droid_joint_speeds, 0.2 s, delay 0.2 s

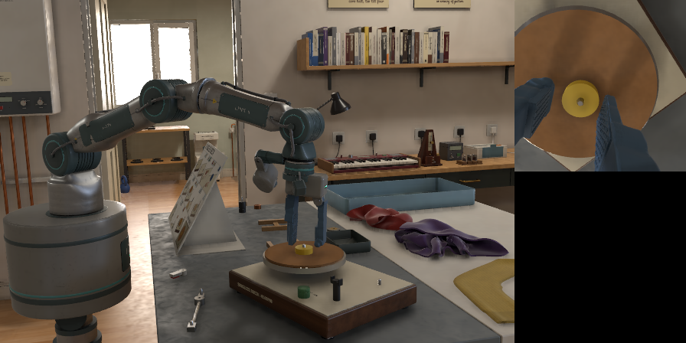R joints 43 63 41 -1 80 -103, 570 -503 122, -7 5 -100, -86 50 8, 46. Torso joints 152. Base. Camera 309 -1601 460, 16 97 -16, 99 -17 -3

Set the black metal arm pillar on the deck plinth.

[-0.13, -0.50, 0.72, 0.03, -0.27, 0.17, 0.49, 0.000, 0.000, 0.000, 0.00]
